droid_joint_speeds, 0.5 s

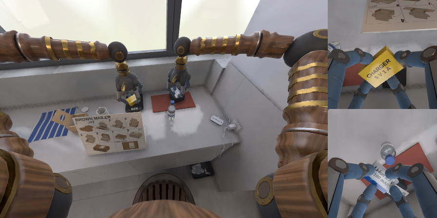R joints 35 104 -97 105 102 -79 50, 654 -90 324, 0 1 -100, 95 32 0, 50, tips 0 -34 176, 22 -1 176, 0 35 177, -30 -1 176. L joints 51 108 -97 118 103 -76 23, 599 199 325, 0 1 -100, -75 66 1, 69, tips 0 45 178, 39 0 178, 0 -43 178, -25 0 178. Torso joints 390. Base. Head 0 52. Camera 115 -3 828, 62 0 -79, 0 -100 0

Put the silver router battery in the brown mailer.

[0.00, 0.00, 0.00, 0.00, 0.00, 0.00, 0.00, 0.82, 0.000, 0.000, 0.000, 0.000, 0.000, 0.000, 0.000, 0.000, 0.000, 0.000, 0.000, 0.000, 0.00, -0.01, 0.00, 0.00, 0.01, 0.00, -0.01, 0.72, 0.000, 0.000, 0.000, 0.000, 0.000, 0.000, 0.000, 0.000, 0.000, 0.000, 0.000, 0.000, 0.000, -0.031, 0.097, 0.012, 0.00, 0.00]
